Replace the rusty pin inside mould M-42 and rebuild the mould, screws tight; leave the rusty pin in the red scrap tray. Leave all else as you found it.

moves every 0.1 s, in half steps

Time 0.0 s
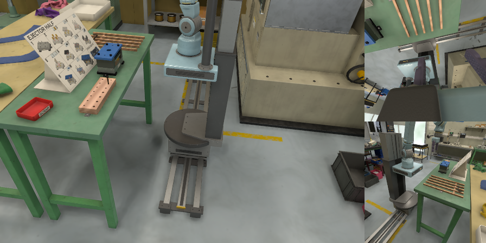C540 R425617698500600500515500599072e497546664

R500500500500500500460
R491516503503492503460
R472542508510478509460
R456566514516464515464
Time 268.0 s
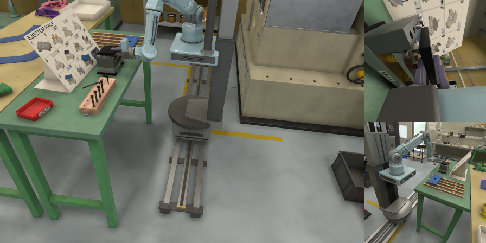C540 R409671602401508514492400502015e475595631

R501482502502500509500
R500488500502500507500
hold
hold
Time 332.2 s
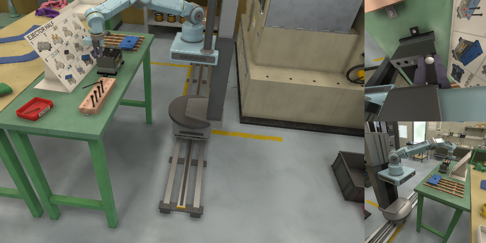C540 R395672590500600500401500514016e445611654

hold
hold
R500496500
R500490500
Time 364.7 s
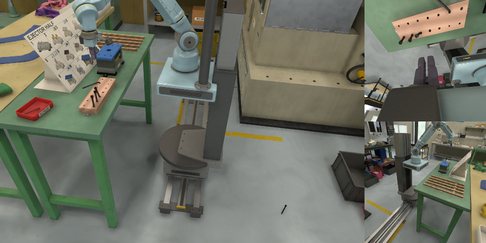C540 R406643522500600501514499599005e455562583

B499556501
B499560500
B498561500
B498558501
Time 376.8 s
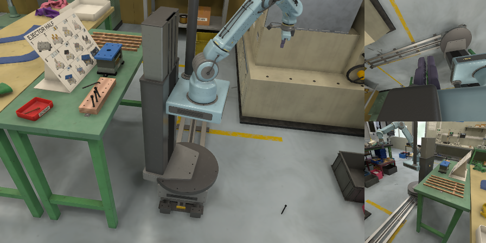C540 R647659610500600499475499403005e592576558

R500540500e500540500
R500536500e500540500
R500538500e500540500
R500540500e500540500
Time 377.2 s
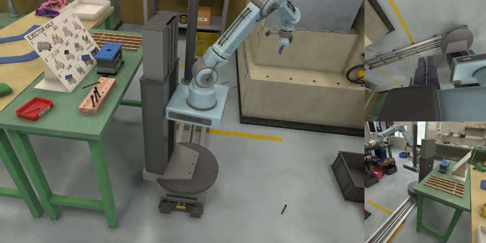C540 R647666610500600499475499403005e592585558

R500540500e500540500
R500538500e500540500
R500540500e500540500
R500540500e500540500
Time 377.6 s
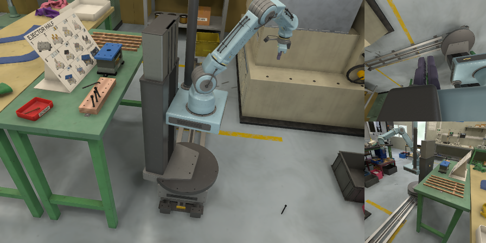C540 R647676610500600499475499403005e592594558

R500538500e500540500
R500540500e500540500
R500542500e500540500
R500540500e500540500
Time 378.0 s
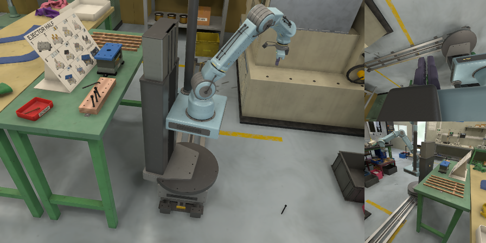C540 R647685610500600499475499403005e592603558

R500538500e500540500
R500538500e500540500
R500540500e500540500
R500538500e500540500
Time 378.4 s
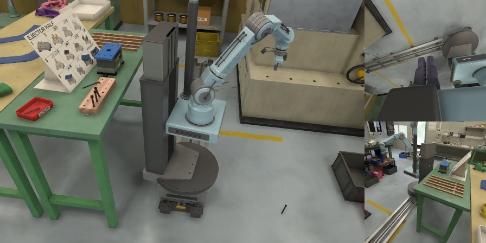C540 R647694610500600499475499403005e592612558

R500542500e500542500
R500542500e500542500
R500544500e501542502
R500540500e500540500
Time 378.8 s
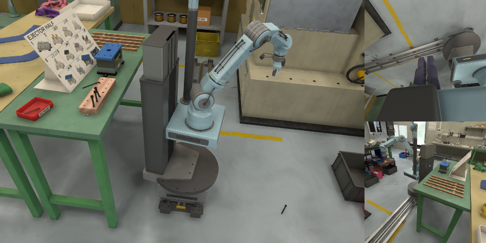C540 R647703610500600499475499403005e592621558

R500540500e500540500
R500540500e500540500
R500540500e500540500
R500540500e500540500
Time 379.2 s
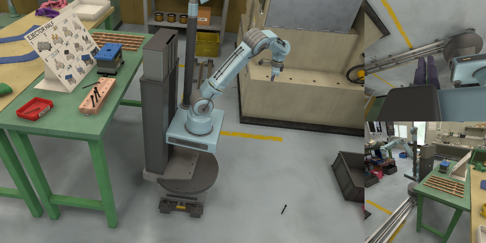C540 R647712610500600499475499403005e592630558

R500538500e500540500
R500538500e500540500
R500538500e500540500
R500544500e500542500
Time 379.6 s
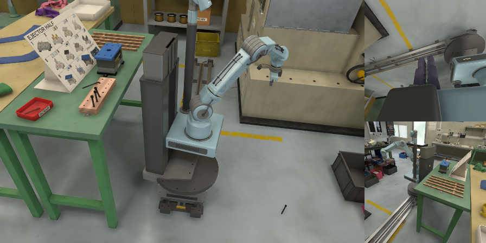C540 R647721610500600499475499403005e592639558

R500544500e500542500
R500542500e500542500
R500540500e500542500
R500540500e500542500
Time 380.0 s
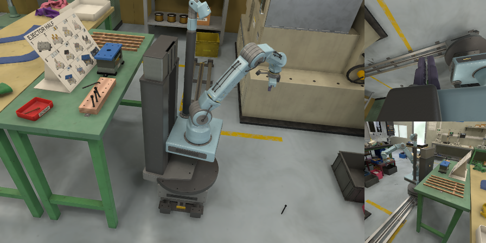C540 R647730610500600499475499403005e592648558

R500542500e500542500
R500540500e500540500
R500538500e498540501
R500532500e496540500
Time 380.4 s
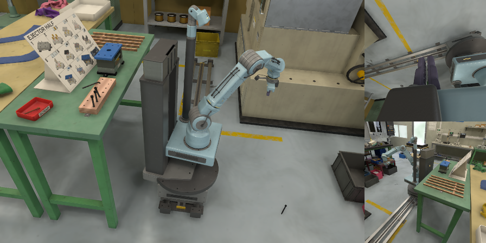C540 R647739610500600499475499403005e592657558

R500524500e496534500
R500518500e497522499
R500512500e500512500
R500508500
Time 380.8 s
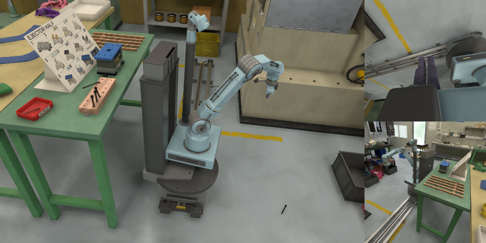C540 R647743610500600499475499403005e591662558

hold
hold
hold
R500504500
R500514500e500512500
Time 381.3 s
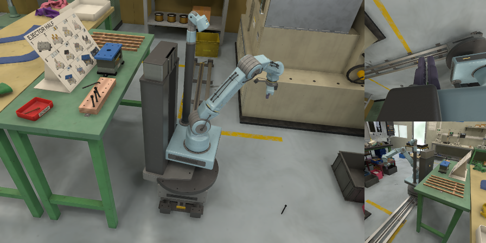C540 R647743610500600499475499403005e591662558

R500528500e500530500
R498542501e500542500
R500550500e503546501
R500552500e504546500
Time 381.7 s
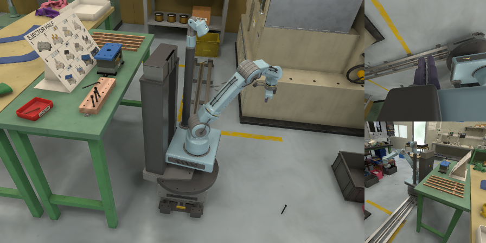C540 R647752610500600499475499403005e592671558

R500548500e502544499
R500542500e500542500
R500540500e500542500
R500540500e500540500
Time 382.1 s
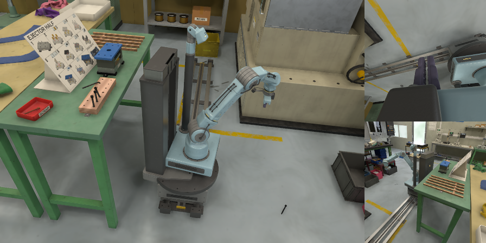C540 R647762610500600499475499403005e592680558

R500534500e498538501
R500522500e496532500
hold
hold
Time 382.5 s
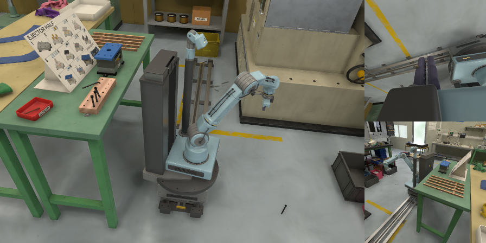C540 R647767610500600499475499403005e591686558

hold
hold
hold
R509518479500494500513
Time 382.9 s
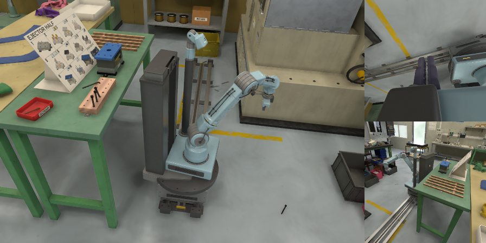C540 R647767610500600499475499403005e591686558

R517536460500486500500
R520542450500484500500
R517538455500484500500
R519536454500486500500
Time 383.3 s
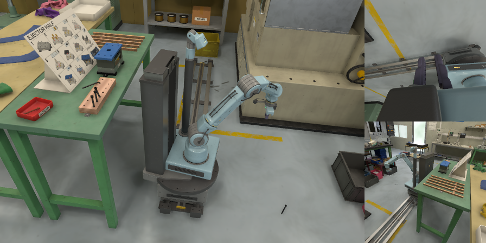C540 R651775601500600499486499401018e595688553

R519538454500486500500
R519538454500486500500
R517538455500484500500
R517538455500484500500
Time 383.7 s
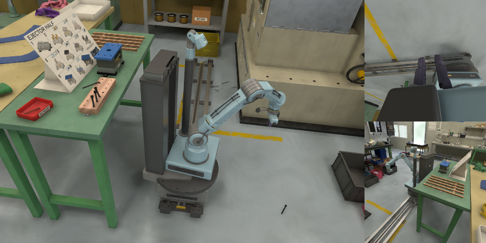C540 R655784590500600500499500400018e599691548

R519538454500486500500
R519538454500486500500
R519538453500484500500
R519540454500484500500
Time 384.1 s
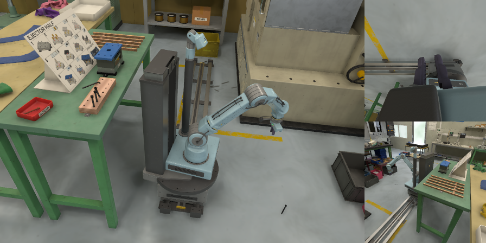C540 R659793579499600500510500401018e603695542

R519538454499486498500
R519538454499486498500
R519536454500484500500
R519538454500484500500e522526466
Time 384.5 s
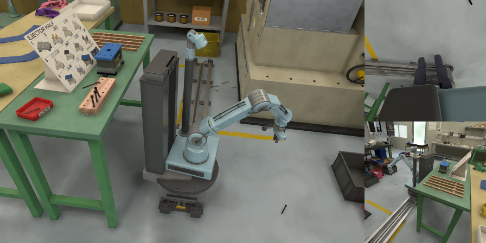C540 R664801569500600500522500402018e607699537

R517538455500486500500e522528466
R519538453500486500500
R519538453500486500500
R519538454500486500500
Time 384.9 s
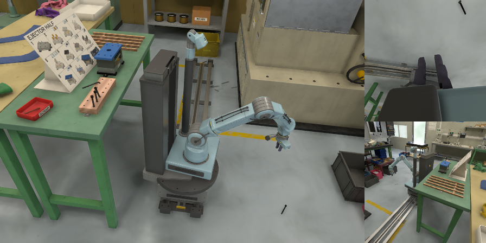C540 R668810559500600500533500405018e612706529

R519538454500484500500
R517538455500484500500
R517536455499486498500
R519538454499486498500
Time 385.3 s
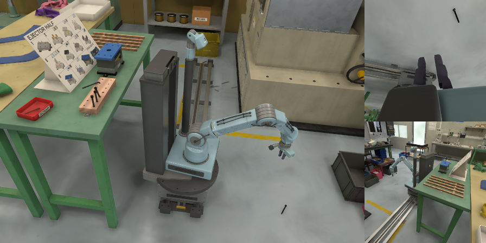C540 R672818549500600500543500410018e615712523

R519538453500486500500
R519538454500484500500
R519538454500484500500
R519538454500486500500
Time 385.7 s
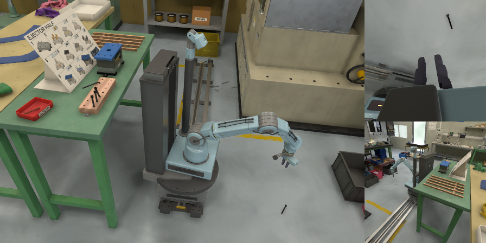C540 R676826539500600500554500416018e618720517

R517538455500486500500
R518538457500484500500
R516538462499482498500
R515540460499482498500
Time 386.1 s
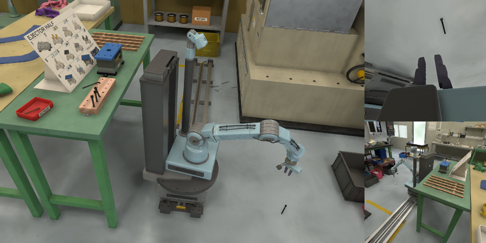C540 R680835530500600500564500423018e621728511

R515542460500482500500
R519556454500482500500e512562470
R522574449500484500500
R520588450500488500500
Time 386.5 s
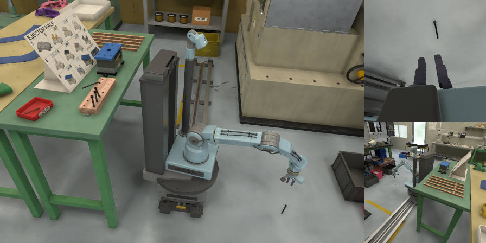C540 R684849520500600500573500432018e623742505

R518594457500492500500
R515598465499494498500
R513602472499494498500
R510604475500494500500
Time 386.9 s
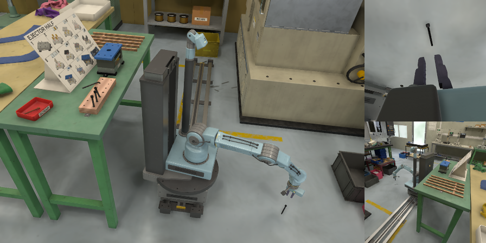C540 R687871512500600500577500436018e627762504

R508602480500494500500
R507582485
R505562490499498498500
R504532494499498498500
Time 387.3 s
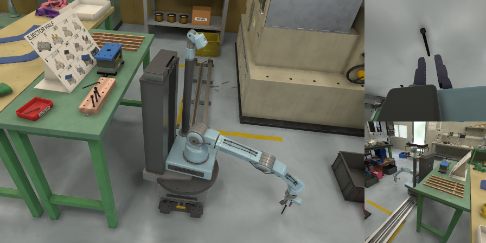C540 R688887509500600500579500438018e627780506

R502510499
hold
R500500500
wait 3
R501500502
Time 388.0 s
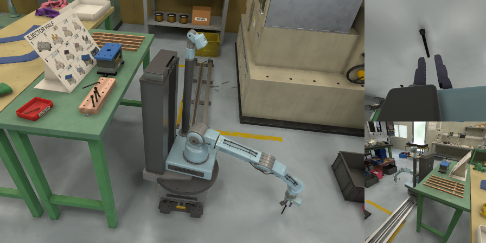C540 R688888509500600500579500439018e627782506

hold
hold
hold
R502510512500500500504
R505522524
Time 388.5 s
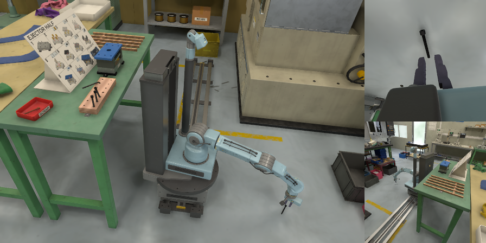C540 R688888510500600500579500439018e627783507

R504528528
R505522524
R503514514
hold
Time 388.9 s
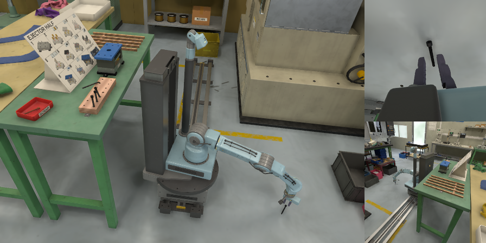C540 R689893515500600500579500439022e628788511

hold
hold
R501502502
R503506503
R504508505
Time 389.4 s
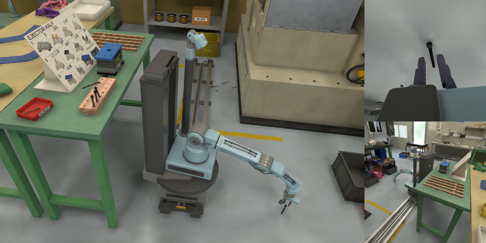C540 R690894515500600500579500439022e628788512

R504510505
R505510502500502500500
R503510503
R506508504
